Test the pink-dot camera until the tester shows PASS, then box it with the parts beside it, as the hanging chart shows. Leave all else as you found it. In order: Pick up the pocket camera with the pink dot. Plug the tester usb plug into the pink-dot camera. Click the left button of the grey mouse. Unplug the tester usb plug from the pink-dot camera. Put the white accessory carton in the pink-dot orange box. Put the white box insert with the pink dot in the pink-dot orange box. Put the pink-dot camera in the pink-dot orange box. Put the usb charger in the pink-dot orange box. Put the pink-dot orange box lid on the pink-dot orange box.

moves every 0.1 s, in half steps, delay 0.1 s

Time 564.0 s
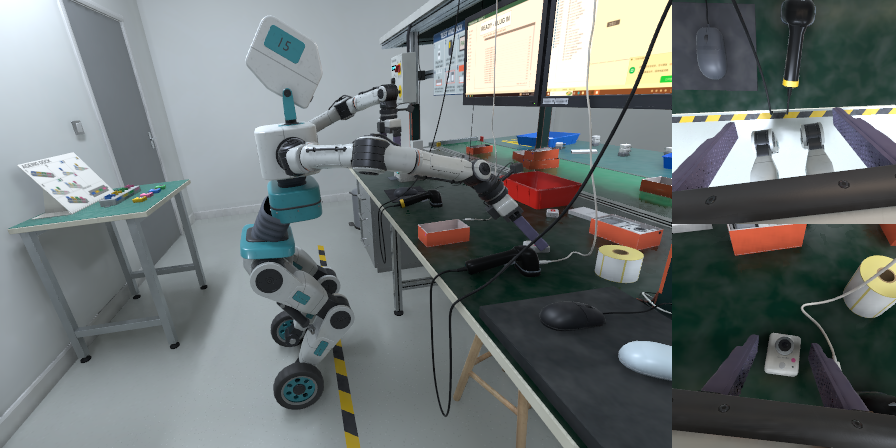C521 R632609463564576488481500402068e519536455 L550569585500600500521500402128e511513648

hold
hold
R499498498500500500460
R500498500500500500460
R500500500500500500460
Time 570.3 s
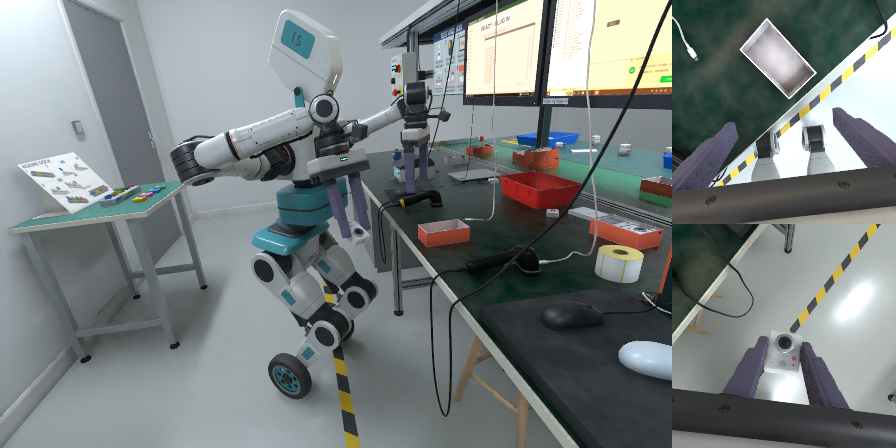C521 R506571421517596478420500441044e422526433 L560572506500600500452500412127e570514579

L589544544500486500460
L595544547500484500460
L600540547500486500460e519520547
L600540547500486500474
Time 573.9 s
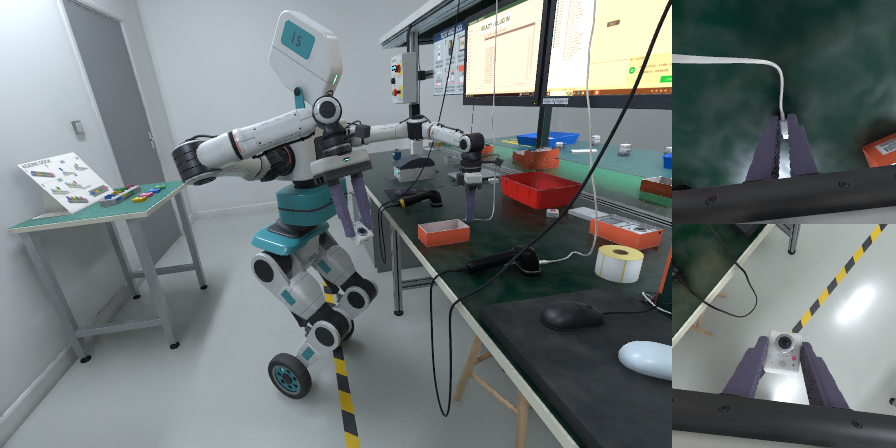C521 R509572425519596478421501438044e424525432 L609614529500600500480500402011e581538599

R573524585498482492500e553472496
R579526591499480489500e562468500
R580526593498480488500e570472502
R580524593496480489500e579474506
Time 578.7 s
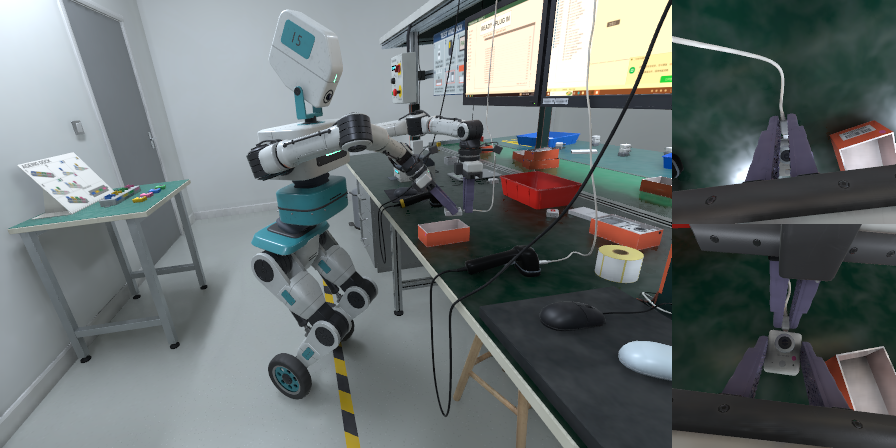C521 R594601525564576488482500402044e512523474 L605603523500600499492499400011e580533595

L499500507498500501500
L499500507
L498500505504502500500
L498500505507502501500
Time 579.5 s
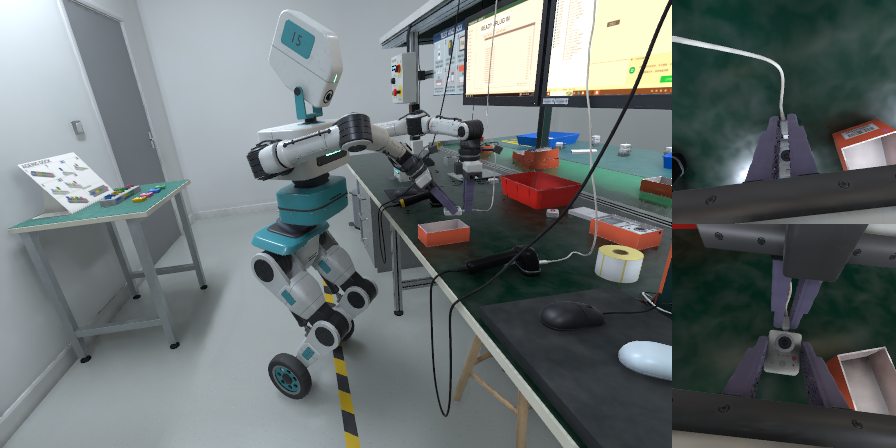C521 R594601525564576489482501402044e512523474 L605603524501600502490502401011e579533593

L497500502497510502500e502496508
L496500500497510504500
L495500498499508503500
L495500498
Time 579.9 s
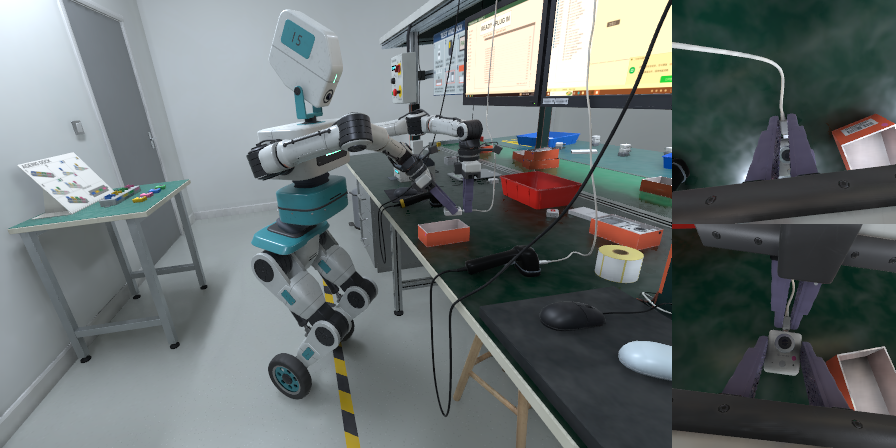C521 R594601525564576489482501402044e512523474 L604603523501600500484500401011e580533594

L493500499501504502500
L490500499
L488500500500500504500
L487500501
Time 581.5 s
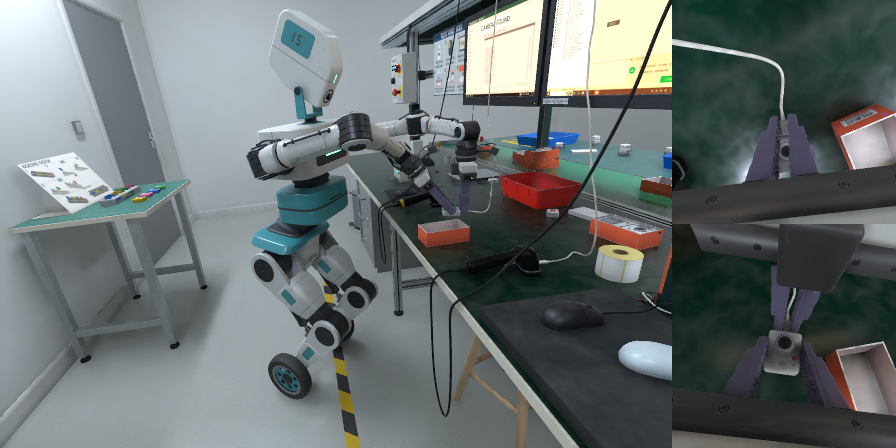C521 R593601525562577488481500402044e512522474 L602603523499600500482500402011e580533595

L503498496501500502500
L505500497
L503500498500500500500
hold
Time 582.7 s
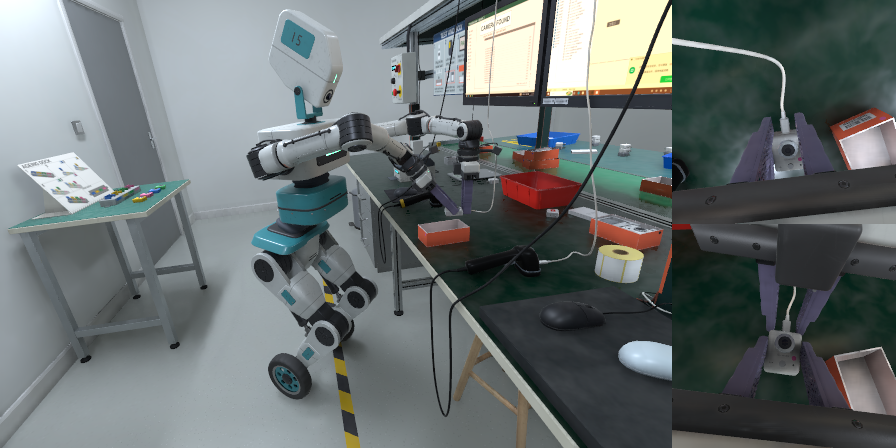C521 R594601524564576488481500402044e512523475 L603603522499600500482500402030e580533594

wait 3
L500496500
L500484500
L500470500
L500458500
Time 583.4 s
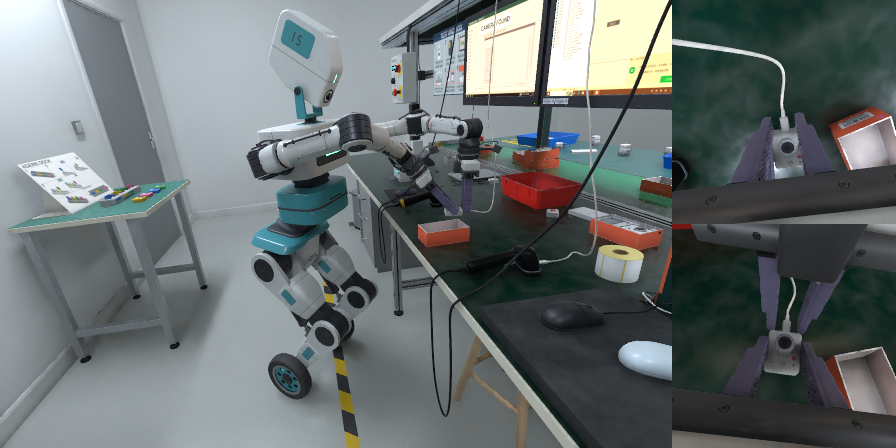C521 R594601524564576488481500402044e512523475 L603601522499600500482500402030e579533594

L500454500e495470498
L500464500e496478500
L500478500e497490499
L500492500500500500500
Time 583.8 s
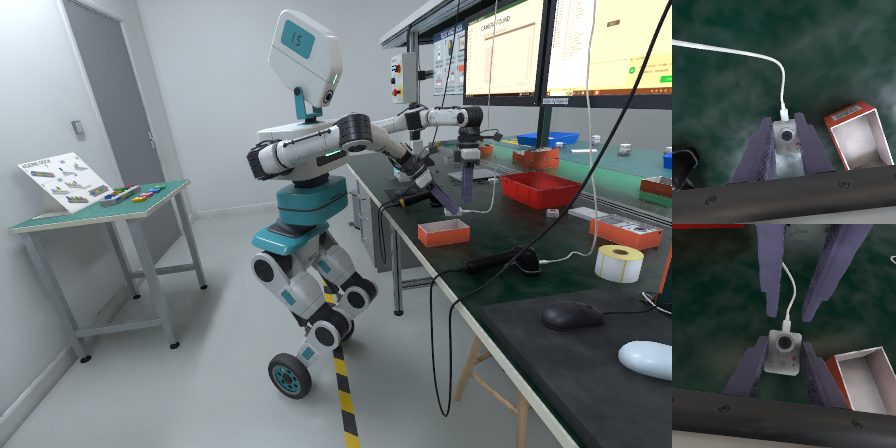C521 R594601524564576488481500402044e512523475 L603592522499600500482500402030e579528594

hold
L500500500
hold
L499500503500500500470
L496490518502500499500
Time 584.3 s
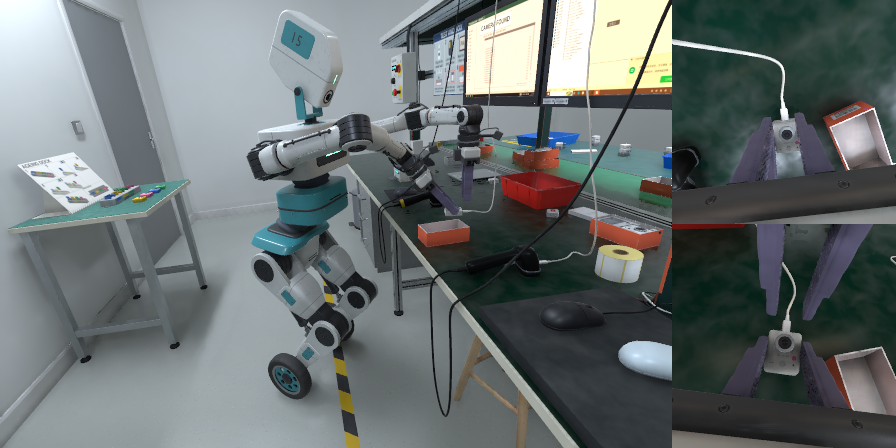C521 R594601524564576488481500402044e512523474 L603591523499600500482500402030e579527593

L492478539503498496500
L483462564504496495500
L478452583507494496500
L472450598505492497500
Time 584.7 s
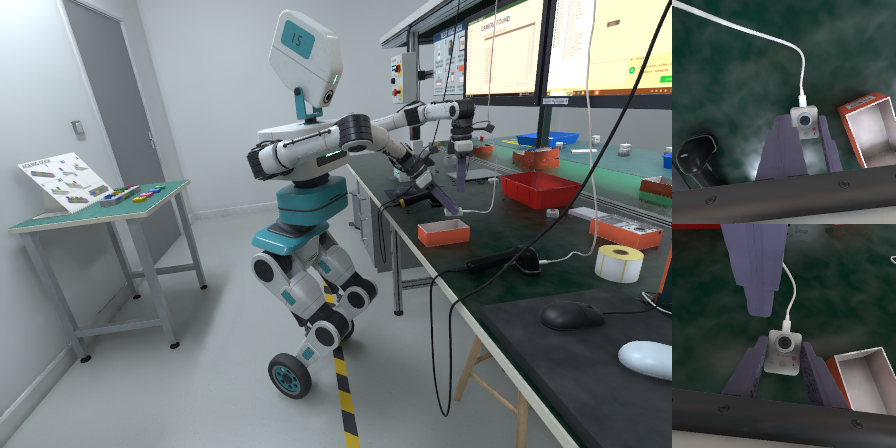C521 R594601524564576488481500402044e512523474 L600585533502600502484502401000e579525602

L466456606503494498500e490478602
L459470610501494502500e483488613
L452486611496494505500
L445502611492496507500
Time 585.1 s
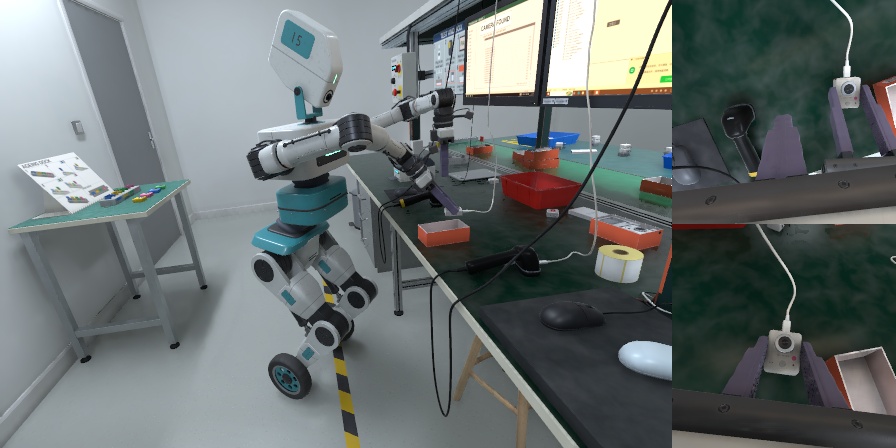C521 R594601524564576488481500402044e512523474 L593577556504600502489503401000e577520624

L443510607489496509500
L442514606490496510500
L441516607490496510500
L441516607488498511500
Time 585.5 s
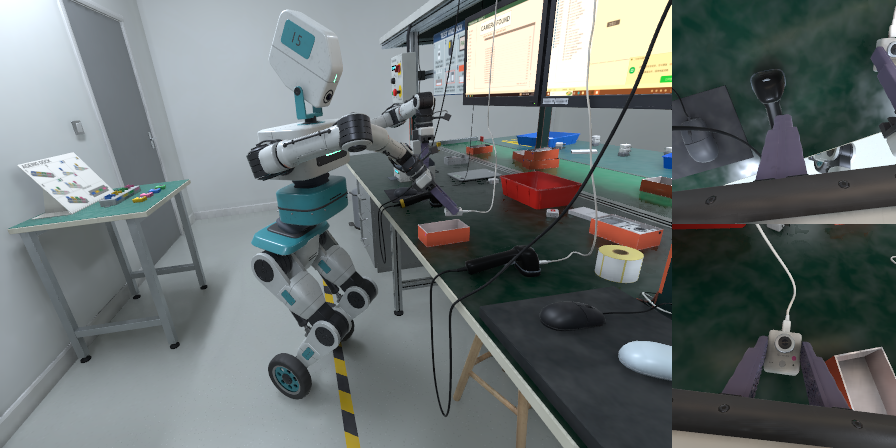C521 R594601524564576488481500402044e512523474 L580580580499600494492494401000e568528652

L446518608490496510500
L462526608495494507500
L482540611500494504500
L510554607509492500500e418542541
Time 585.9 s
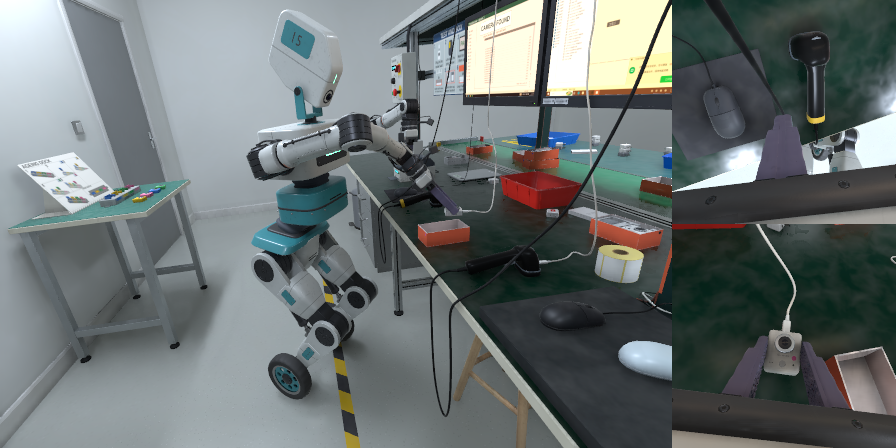C521 R594601524564576488481500402044e512523474 L571585603495599486496486401000e546540675

L531562600516490496500
L539560586518490495500
L538554573516492496500
L528538551511494496500
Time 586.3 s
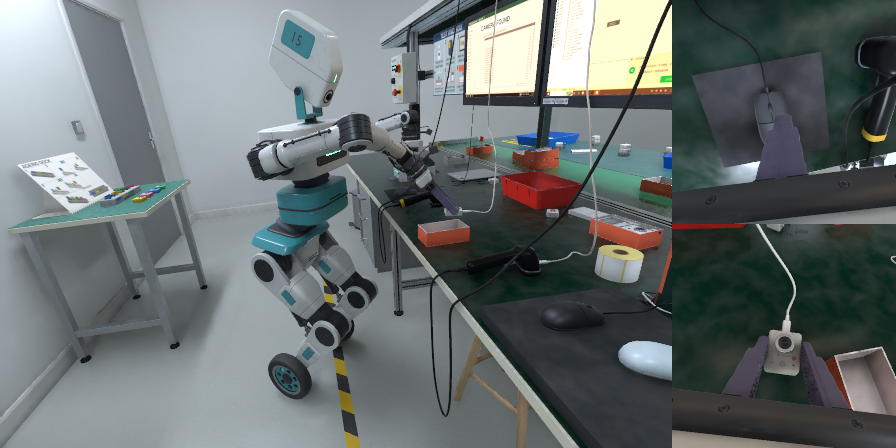C521 R594601524564576488481500402044e512523474 L577597623498600495503495400000e531546682

L517522530508496498500
L508510514505498497500
hold
hold
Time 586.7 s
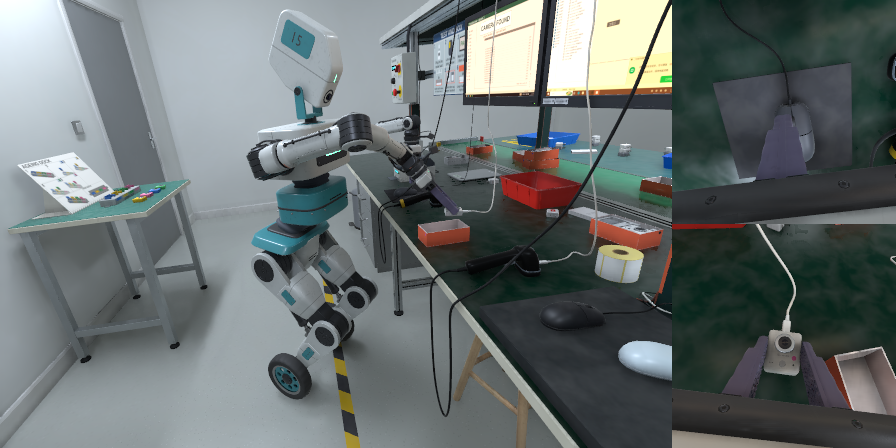C521 R594601524564576488481500402044e512523475 L580602629500600500505500400000e529546683

hold
L501502502
L501504502
L501508502
L499508503
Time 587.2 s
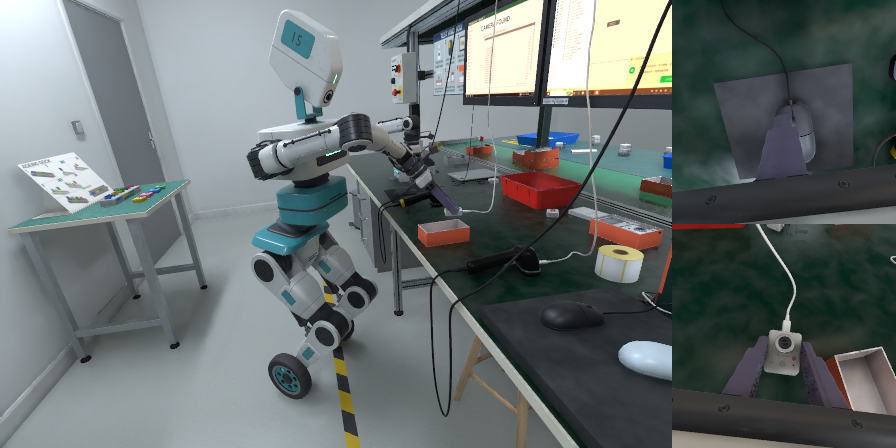C521 R594601524564576488481500402044e512523475 L580602629500600500505500400000e529546683

L499508503
L499508503
L499508503
L500508500
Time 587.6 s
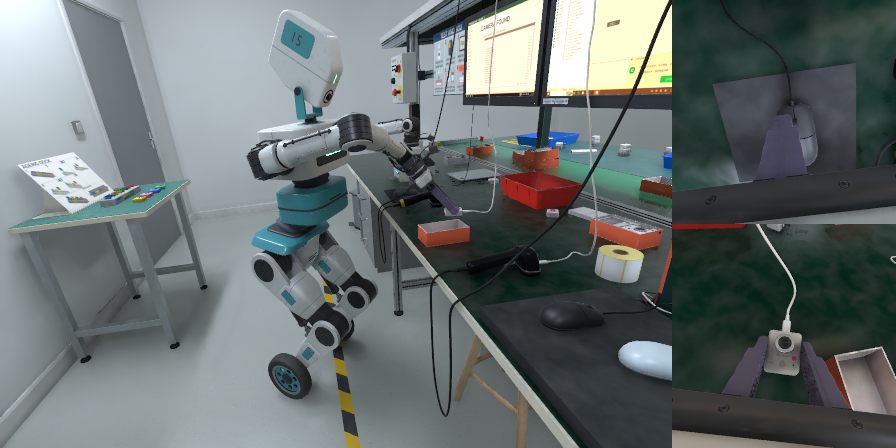C521 R594601524564576488481500402044e512523475 L580604630500600500505500400000e528546683

L500508500
L500508500
L500508500
L500506500
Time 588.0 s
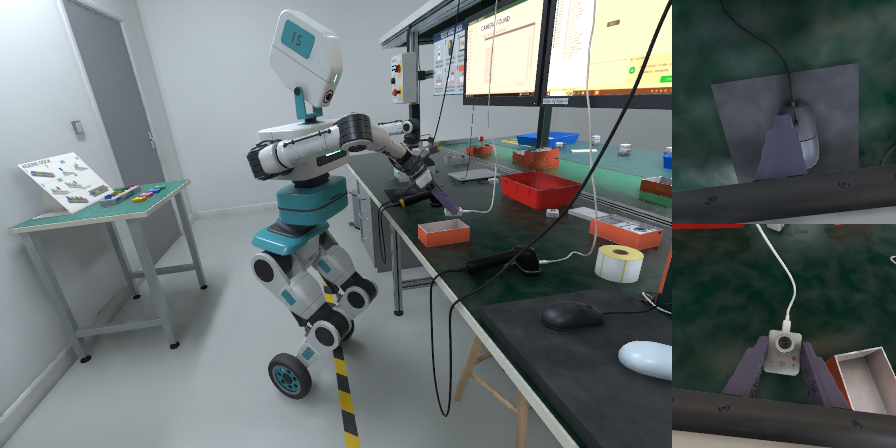C521 R594601524564576488481500402044e512523475 L580606630500600500505500400000e528546683

L500506500
L500506500
L500508500
L500510500
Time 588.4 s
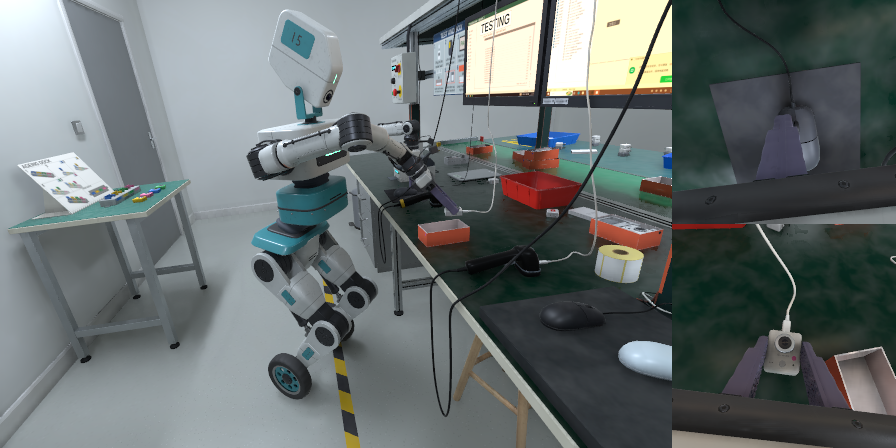C521 R594601524564576488481500402044e512523475 L580607630500600500505500400000e528546684

L500500500
hold
hold
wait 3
L500492500
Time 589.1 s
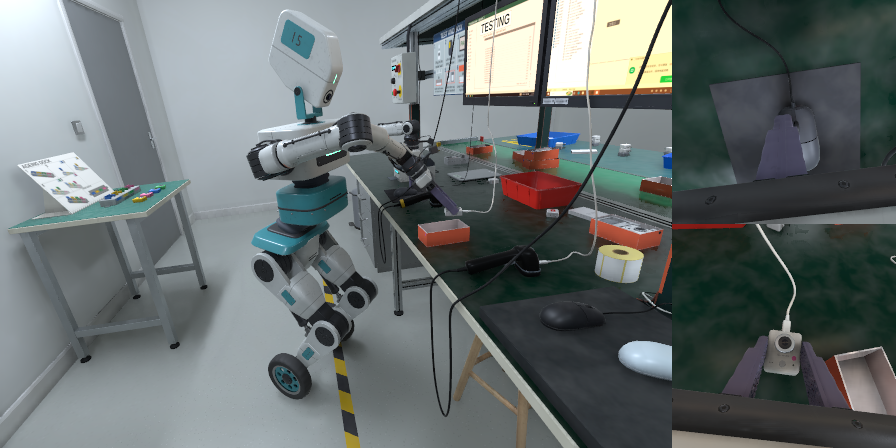C521 R594601524564576488481500402044e512523475 L580607630500600500505500400000e528546683

L500480500
L500472500
L500470500
L500480500
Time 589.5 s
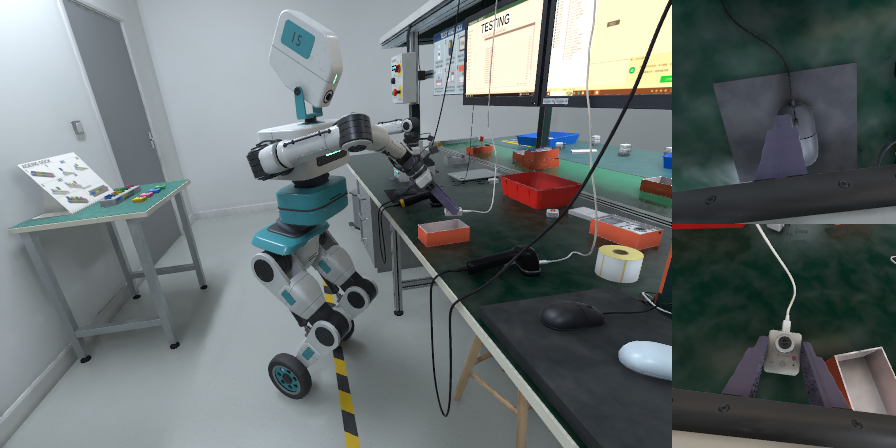C521 R594601524564576488481500402044e512523475 L580603630500600500505500400000e528546683

hold
hold
hold
L499480507502500499530
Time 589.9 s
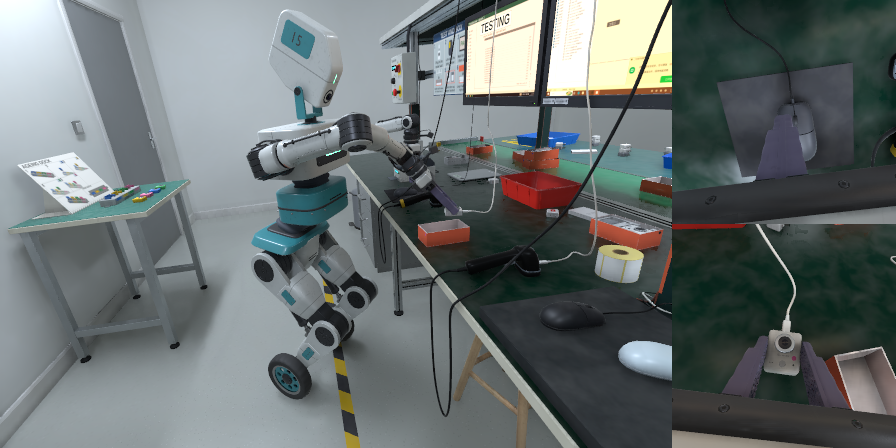C521 R594601524564576488481500402044e512523475 L580601630500600500505500400000e528546683

L499460519506498499500
L500452553515496494500
L501450589525494488500e467490511
L501448612532492484500e451474516
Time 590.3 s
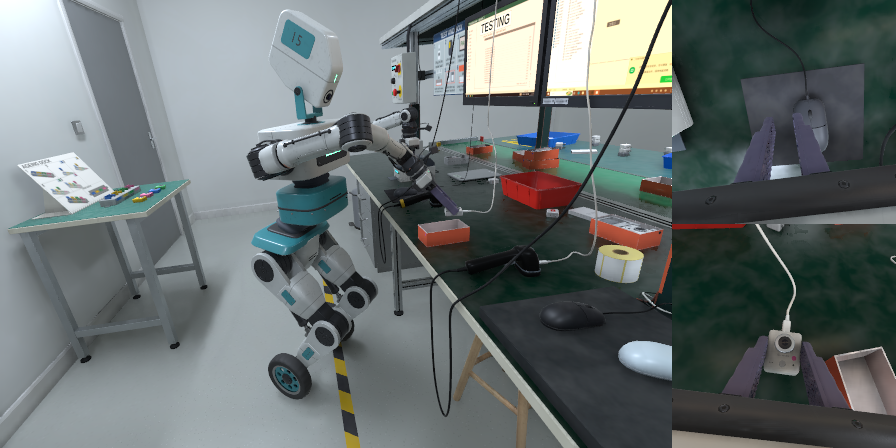C521 R594601524564576488481500402044e512523475 L580592638504600508507508401030e527546684

Re500502500 L499446622534492483500e440458515
L500446624536492482500e431446511
L500444624538492481500e427432504
L500440624537494479500e422428496
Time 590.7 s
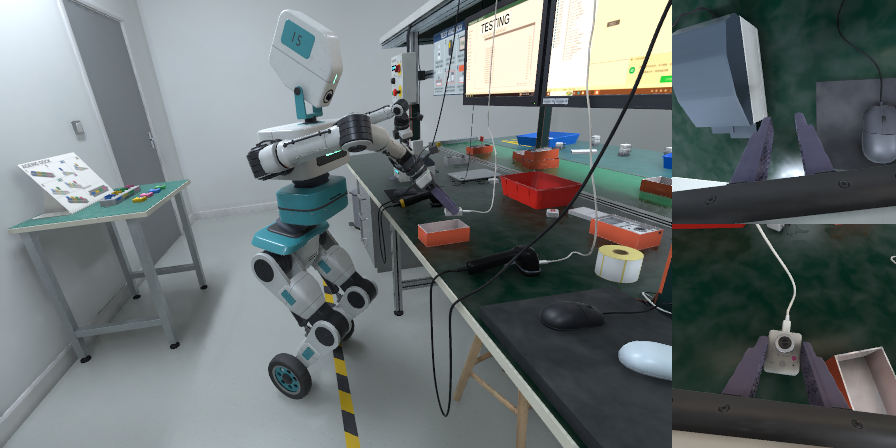C521 R594601524564576488481500402044e512523475 L580580665515593533516531406030e514538687

L500438624535494480500e424452495
L501440621535494480500
L501444616534494479500
L499450601529494482500
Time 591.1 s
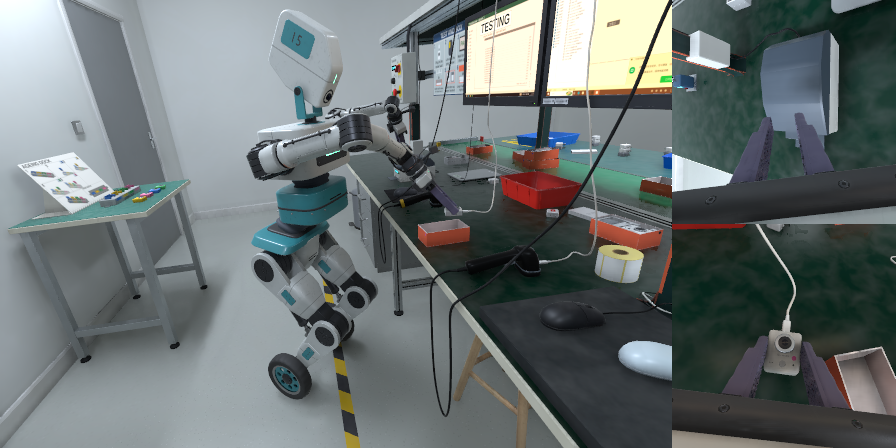C521 R594601524564576488481500402044e512523474 L581567692526578557526551418030e498527686

L498458582523496485500
L500474553516498488500
L500486530510498494500
L501494513
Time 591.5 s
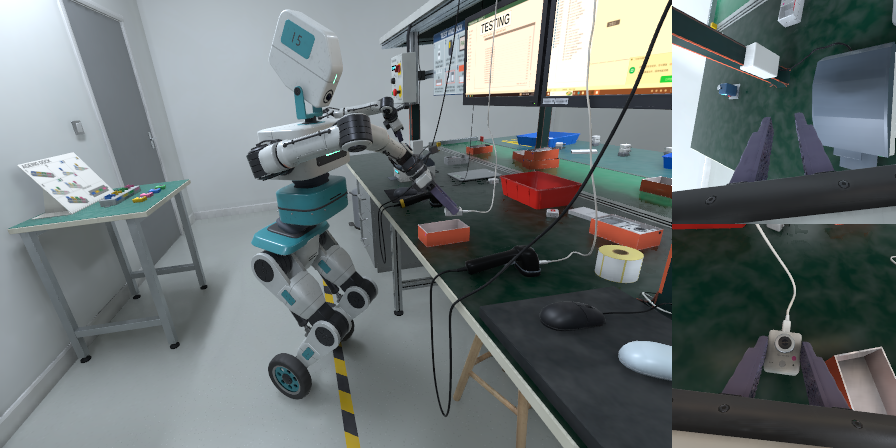C521 R594601524564576488481500402044e512523474 L580559707531566569534560427030e489525684

hold
hold
hold
L502506476491506496500
L508512449478512494500
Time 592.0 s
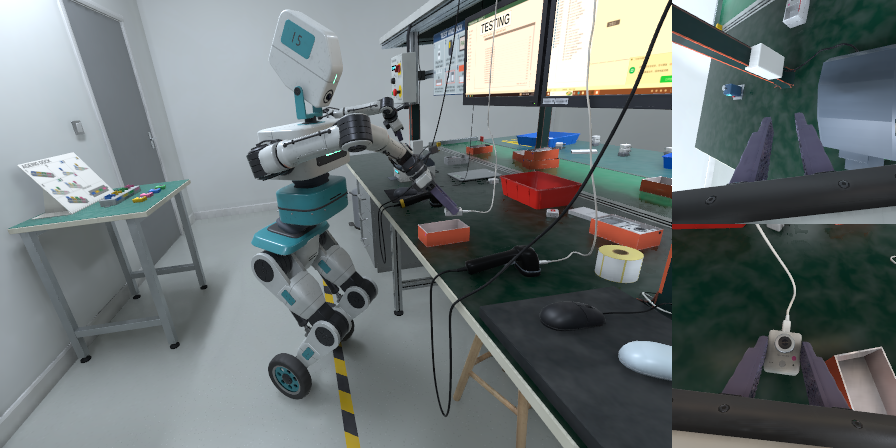C521 R594601524564576488481500402044e512523474 L580559708531564570534561428030e488525684

L512518420468520493500
L516526393457526489500e486548503
L515528375450528489500e489556504
L514528366447530491500e497550502
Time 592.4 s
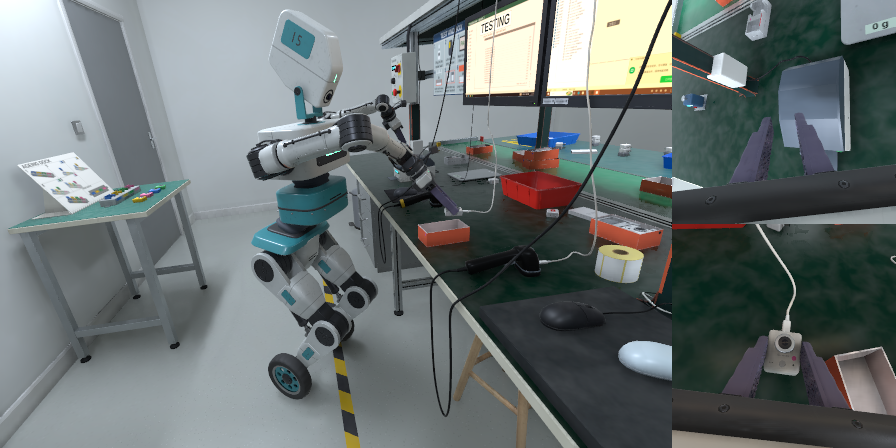C521 R594601524564576488481500402044e512523474 L583563691544576548526540412030e485532685

L511524361448530497500e509542504
L503522358451530502500e521532504
L499518359454528508500e533526506
L495514361458526512500
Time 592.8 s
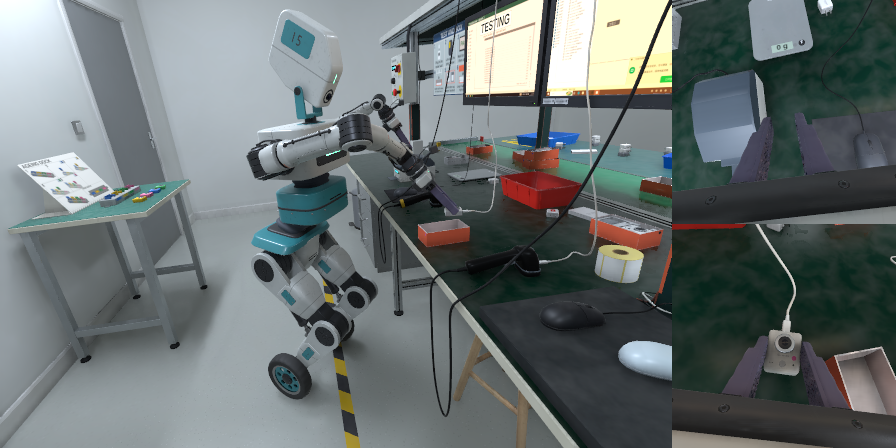C521 R594601524564576488481500402044e512523474 L585568662552585507506504400030e487541685

L492510362468522516500
L491504365475516521500
L491496370484510525500e617474501
L491490374494506526500e647476489
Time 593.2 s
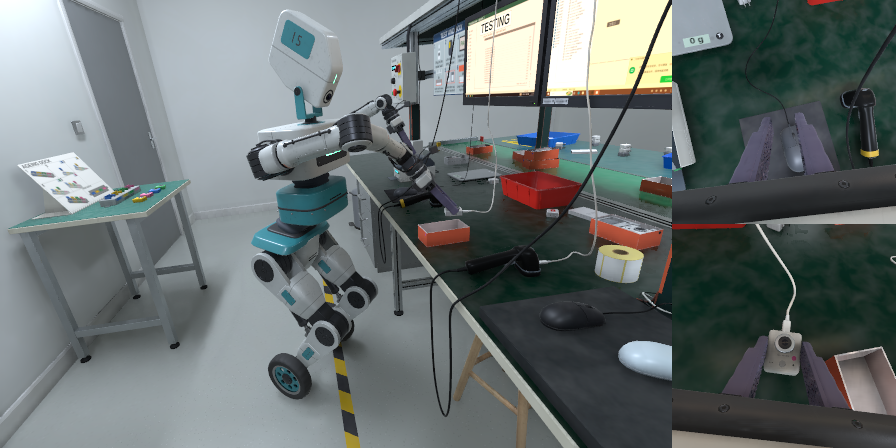C521 R594601524564576488481500402044e512523475 L583570631541588478492479403030e500540687

L492488376500502528500e670484469
L495490377500500528500e679498443
L505496378505500525500
L518502380509498520500
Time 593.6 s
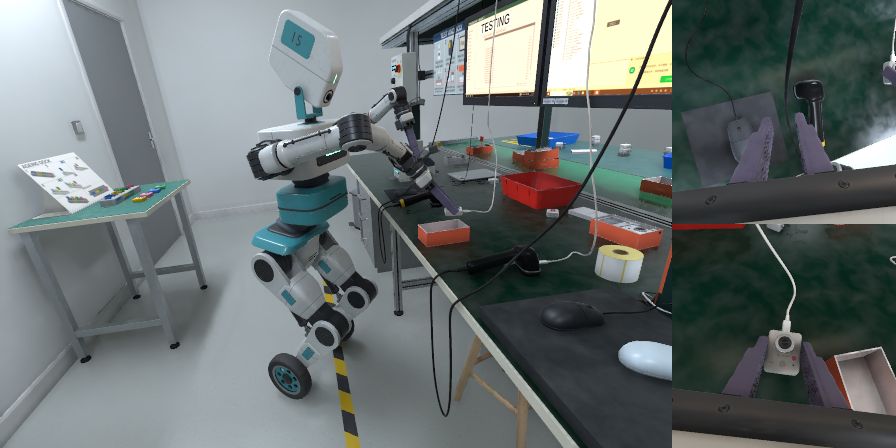C521 R594601524564576487481500402044e512523475 L582568604521595475495476403030e536537680

L529510383512496516500
Re499500498 L535514386514494513500e616502367
L537518385516494512500e585476370
L538520387517498509500e561452379
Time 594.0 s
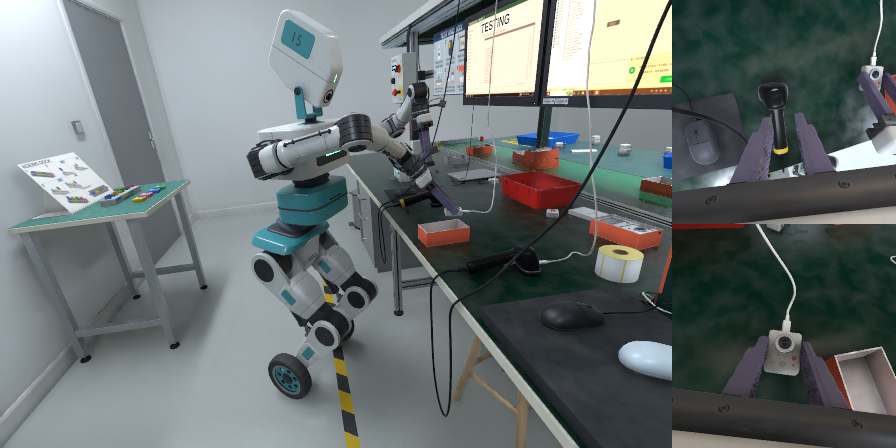C521 R594601524564576487481500402044e512523475 L587569579508599485501485401030e568539653

L537526390513502507500e541452390
L535536391508508502500e530472394
L532546390504514500500e523494393
L532550390503518501500
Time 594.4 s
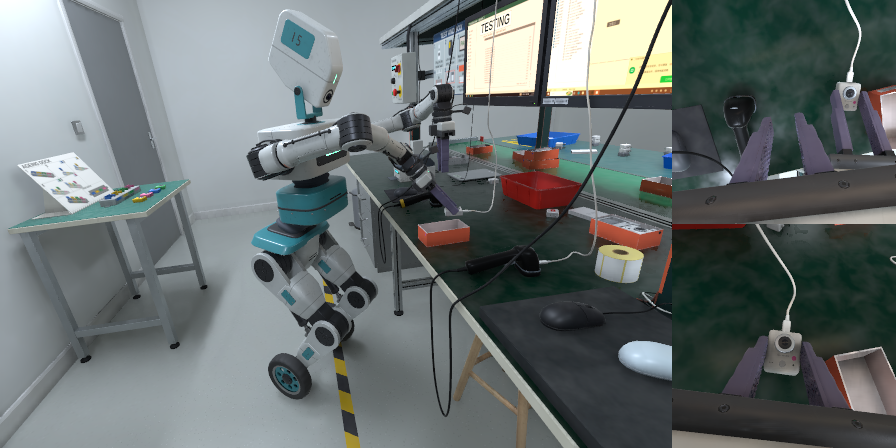C521 R594601524564576488481500402044e512523475 L595575554501600497501497400030e579531627

L531552391501520502500
L529554397500520500500
L526558415499516498500
L519562439499512498500
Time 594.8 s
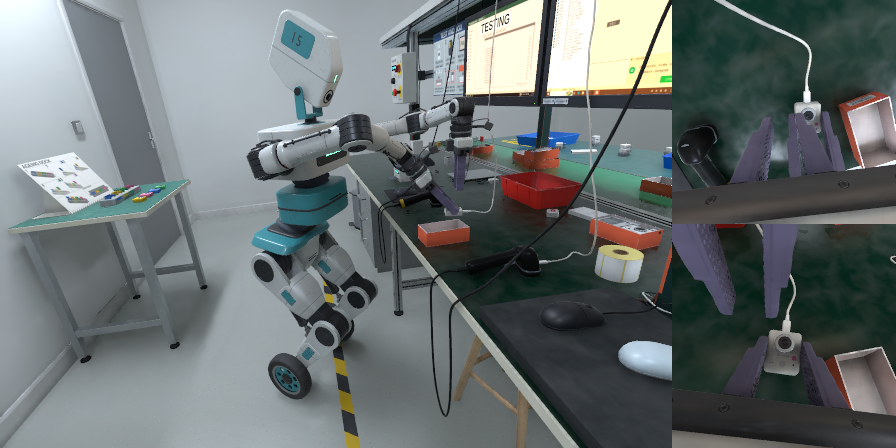C521 R594601524564576488481500402044e512523475 L601587531499600500487500401030e581534602

L512558468
L506550490
L503540501
L503530501
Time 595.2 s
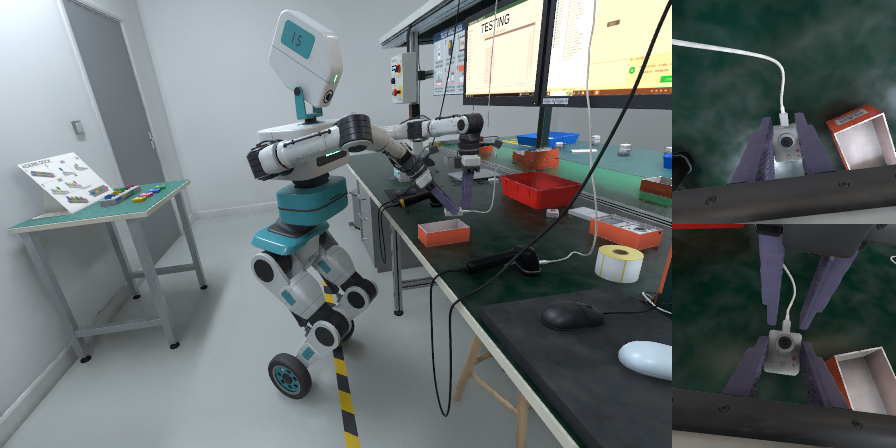C521 R594601524564576488481500402044e512523474 L603599522499600500482500402030e580539593

L502516499
hold
hold
hold
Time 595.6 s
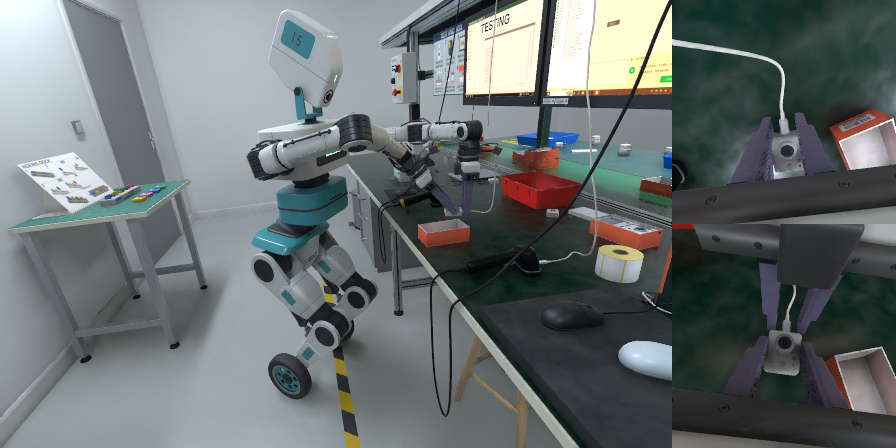C521 R594601524564576488481500402044e512523474 L603603522499600500482499402030e580541594

hold
hold
hold
hold
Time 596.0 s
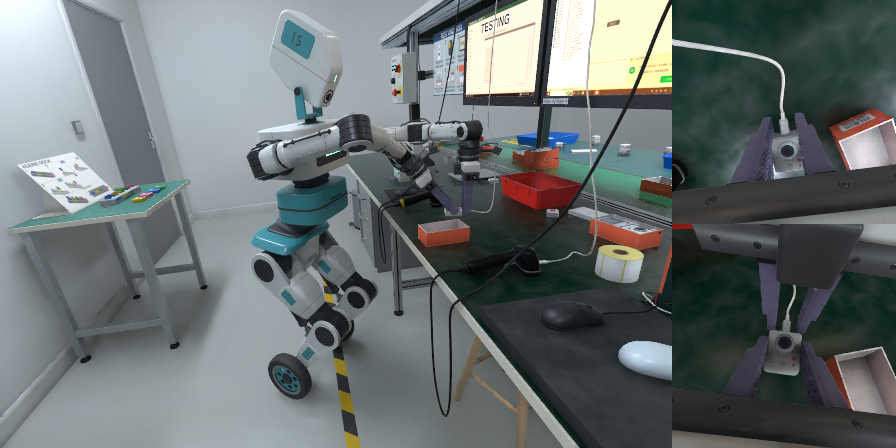C521 R594601524564576488481500402044e512523474 L603603522499600499482499402030e580541594

hold
hold
hold
hold
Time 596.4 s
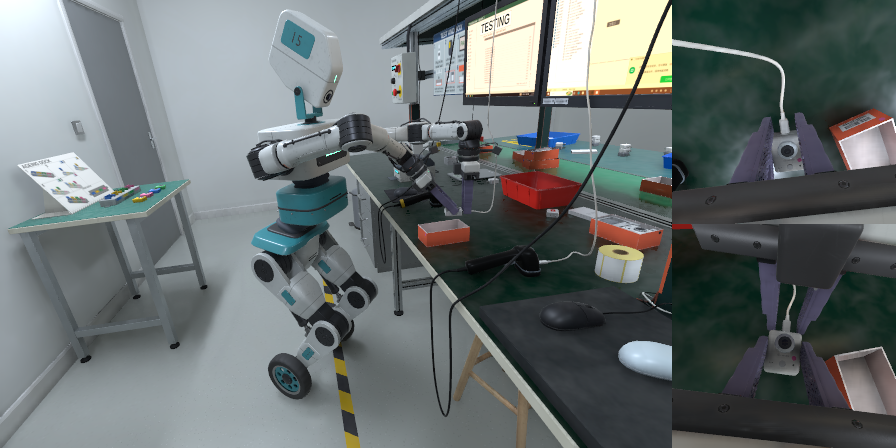C521 R594601524564576488481500402044e512523474 L603603522499600499482499402030e580541594

hold
hold
hold
hold
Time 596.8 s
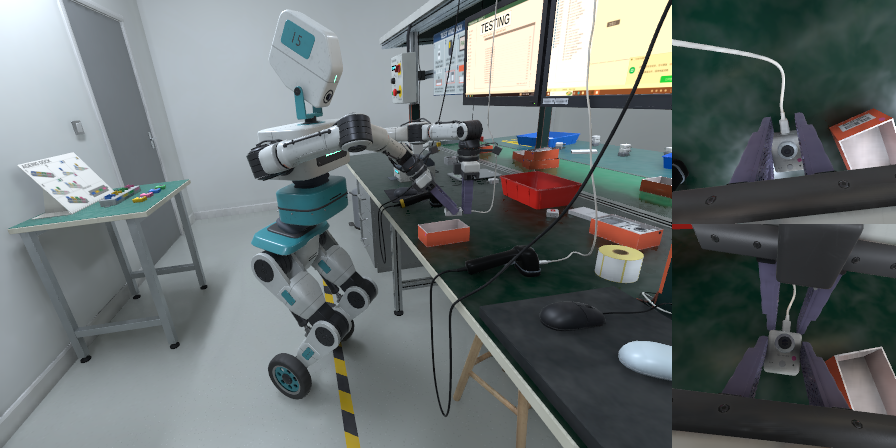C521 R594601524564576488481500402044e512523474 L603603522499600499482499402030e580541594

hold
hold
hold
hold
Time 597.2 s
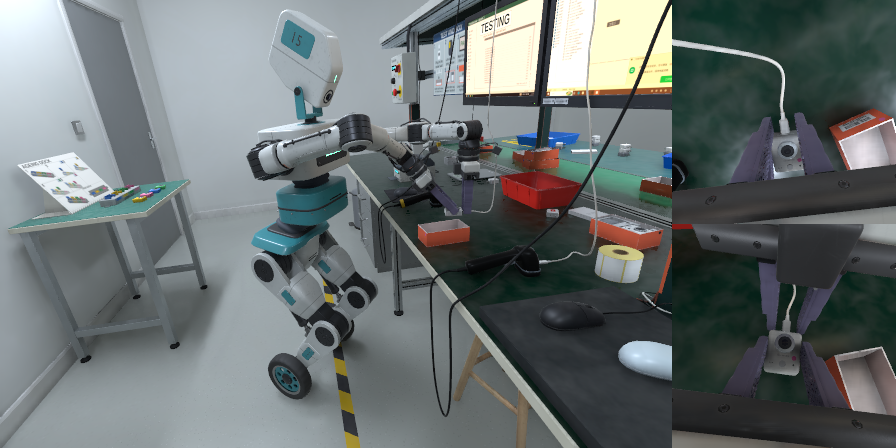C521 R594601524564576488481500402044e512523474 L603603522499600499482499402030e580541594

hold
hold
hold
hold
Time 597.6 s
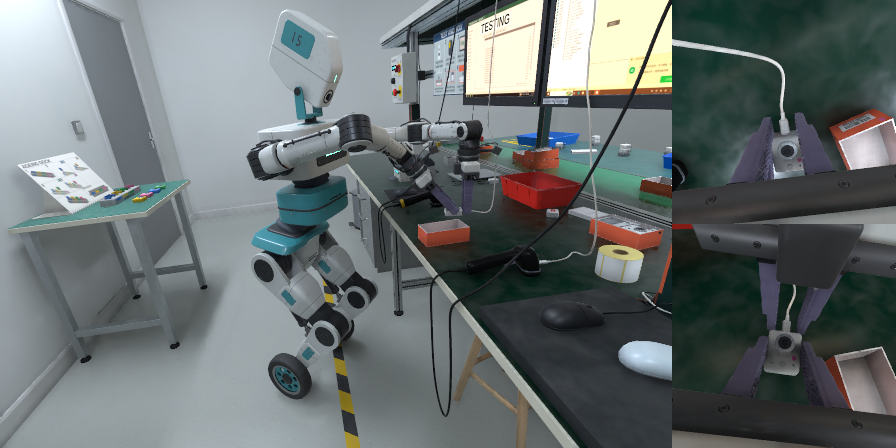C521 R594601524564576488481500402044e512523474 L603603522499600499482499402030e580541594

hold
hold
hold
hold
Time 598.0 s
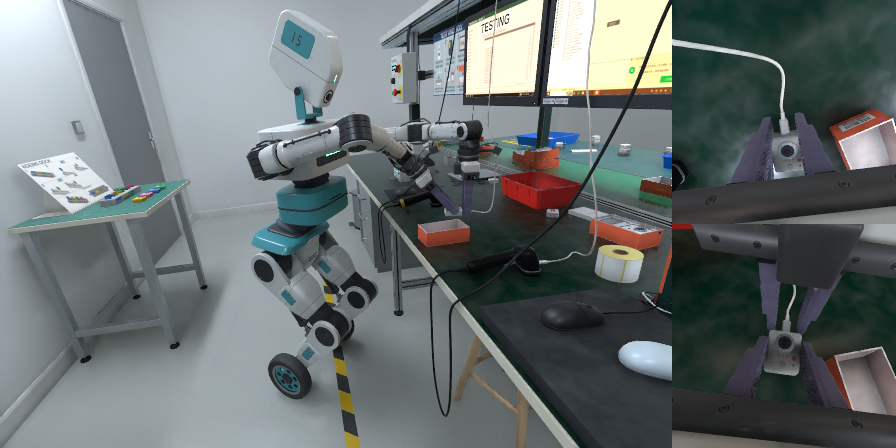C521 R594601524564576488481500402044e512523474 L603603522499600499482499402030e580541594

hold
hold
hold
hold
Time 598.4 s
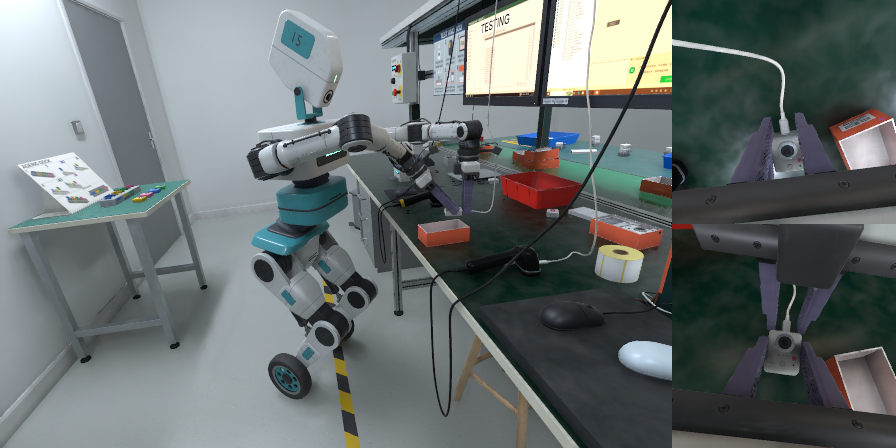C521 R594601524564576488481500402044e512523474 L603603522499600499482499402030e580541594

hold
hold
hold
hold
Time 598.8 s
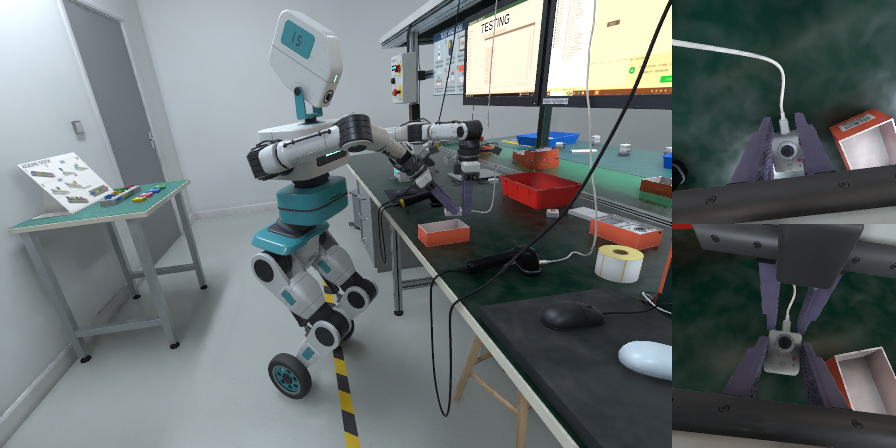C521 R594601524564576488481500402044e512523474 L603603522499600499482499402030e580541594

hold
hold
hold
hold
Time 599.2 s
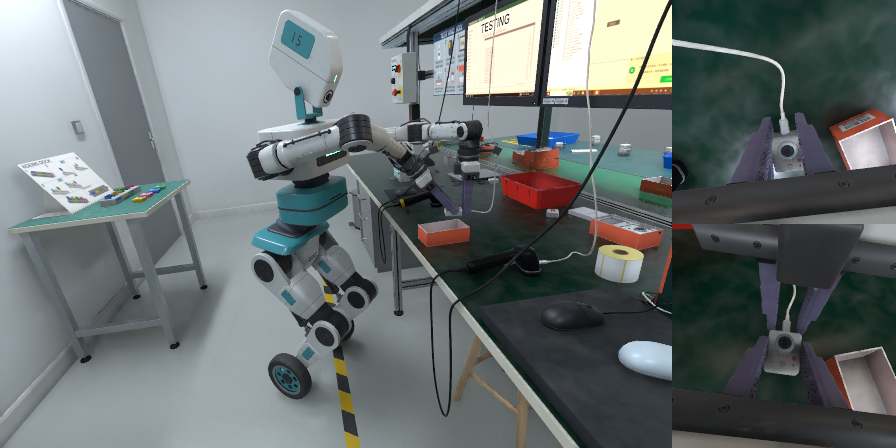C521 R594601524564576488481500402044e512523474 L603603522499600499482499402030e580541594

hold
hold
hold
hold
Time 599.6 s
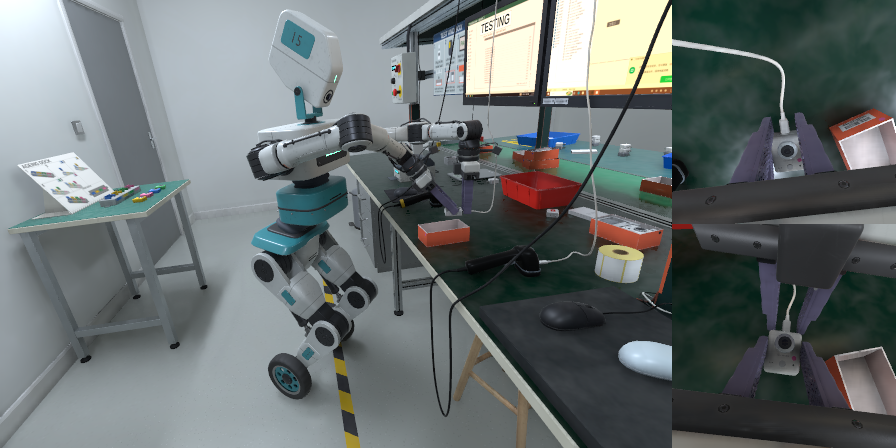C521 R594601524564576488481500402044e512523474 L603603522499600499482499402030e580541594

hold
hold
hold
hold
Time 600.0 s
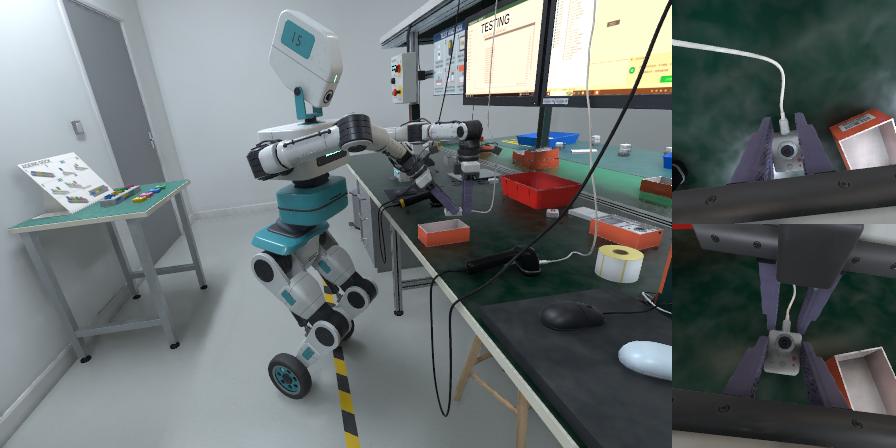C521 R594601524564576488481500402044e512523474 L603603522499600499482499402030e580541594

hold
hold
hold
hold
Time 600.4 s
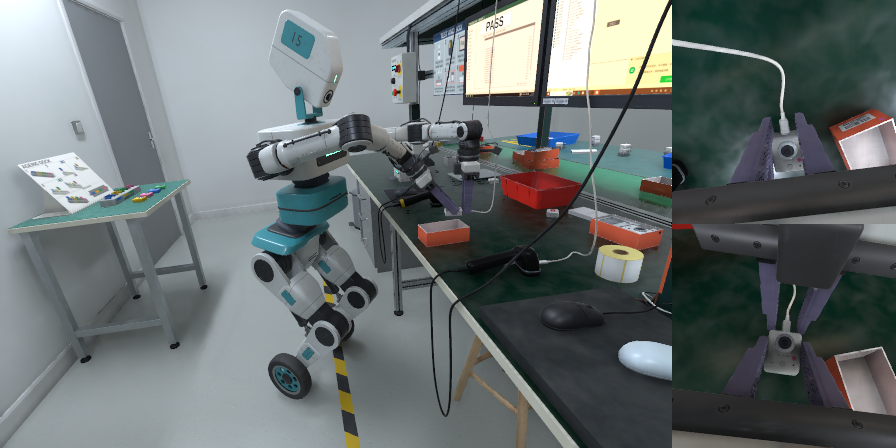C521 R594601524564576488481500402044e512523474 L603603522499600499482499402030e580541594

hold
hold
L500500500500500500470
hold
